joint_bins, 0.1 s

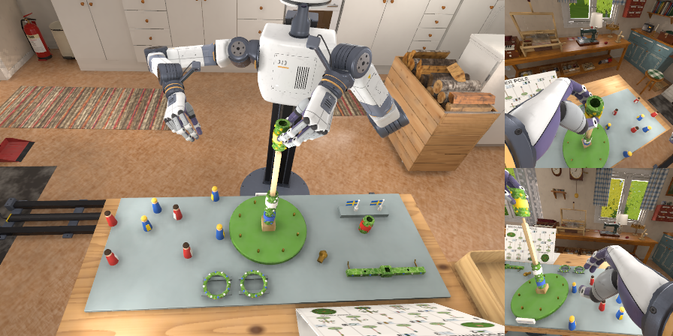R joints 41 80 -27 121 81 -40 48, 540 -265 314, 29 60 -74, 94 -3 35, 36, tips 15 21 125, 23 72 126, 6 73 126, -10 40 66, -21 39 60. L joints 88 17 -43 82 59 -87 72, 651 4 451, 7 -63 -77, -99 -12 1, 27, tips 15 -23 124, 24 -65 126, 6 -64 125, -10 -43 56, -22 -42 51. Torso joints 685. Base. Camera 1194 5 891, -68 -9 -72, -18 98 4

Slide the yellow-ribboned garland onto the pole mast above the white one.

128 127 128 128 127 127 128 96 128 128 128 128 128 128 128 128 128 128 128 128 128 128 128 128 128 128 128 128 128 128 32 128 128 128 128 128 128 128 128 128 128 128 128 128 128 128 128 128 128 128
